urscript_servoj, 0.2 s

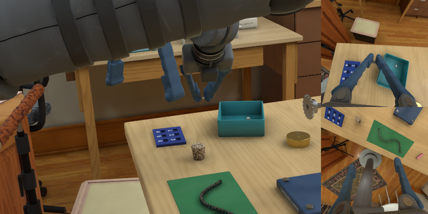R joints 101 38 -84 122 -116 119 -142, 400 -115 215, 0 0 -100, 12 -99 0, 124. L joints 89 -1 -106 57 101 -117 -25, 694 84 79, 34 55 -76, 83 -56 -2, 7. Camera -52 -780 468, 55 76 -34, 79 -61 -8
servoj([1.7674, 0.6604, -1.4621, 2.1240, -2.0173, 2.0721, -2.4761]) # right
rq_move(0) # right
servoj([1.5577, -0.0231, -1.8470, 0.9863, 1.7659, -2.0355, -0.4441]) # left
rq_move(240) # left

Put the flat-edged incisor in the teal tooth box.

servoj([1.5392, -0.0345, -1.8073, 0.9738, 1.6083, -1.8769, -0.6830]) # left
rq_move(239) # left
